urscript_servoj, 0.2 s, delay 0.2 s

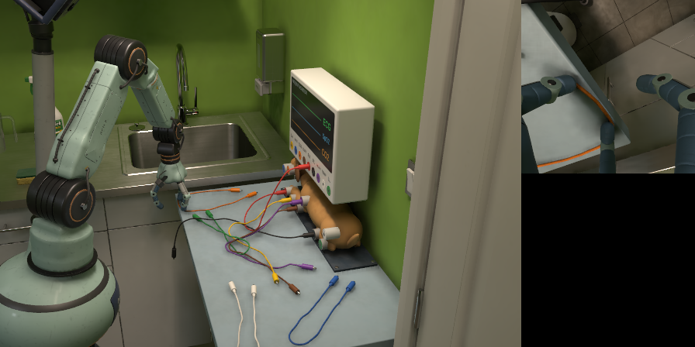R joints -51 29 114 -12 32 -60, 270 349 12, 1 0 -100, -50 86 0, 70, tips 0 -45 141, 37 21 146, -37 20 144. Torso joints 282. Camera 130 -1302 887, 23 88 -43, 97 -25 -1
servoj([-0.8817, 0.5097, 1.9943, -0.2028, 0.5575, -1.0472])
rq_move(129)
set_thumb([0.000, -0.045, 0.141])
set_index([0.037, 0.021, 0.146])
set_middle([-0.037, 0.020, 0.144])
set_torso([0.282])

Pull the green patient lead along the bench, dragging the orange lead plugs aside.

servoj([-0.8744, 0.5130, 1.9820, -0.1908, 0.5718, -1.0649])
rq_move(103)
set_thumb([0.000, -0.050, 0.144])
set_index([0.036, 0.021, 0.145])
set_middle([-0.049, 0.030, 0.146])
